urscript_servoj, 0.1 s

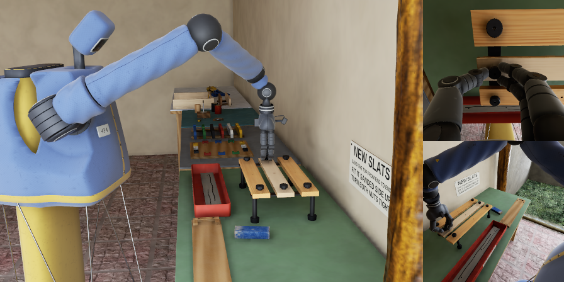R joints 121 -11 -118 83 -59 34 -95, 713 296 140, -1 0 -100, 20 -98 0, 16, tips 0 -20 176, 15 18 178, -15 18 177. Torso joints 598. Base. Camera 925 -1608 650, -22 95 -23, 97 22 -3
servoj([2.1071, -0.1986, -2.0549, 1.4532, -1.0298, 0.5895, -1.6553])
rq_move(228)
set_thumb([0.000, -0.020, 0.176])
set_index([0.015, 0.018, 0.178])
set_middle([-0.015, 0.018, 0.177])
set_torso([0.598])
set_base([0.000, 0.000, 0.0000])

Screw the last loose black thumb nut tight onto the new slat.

servoj([2.0578, -0.1793, -1.9888, 1.4337, -1.1213, 0.5427, -1.2929])
rq_move(252)
set_thumb([0.000, -0.007, 0.171])
set_index([0.015, 0.008, 0.174])
set_middle([-0.015, 0.010, 0.174])
set_base([0.000, 0.000, -0.0001])
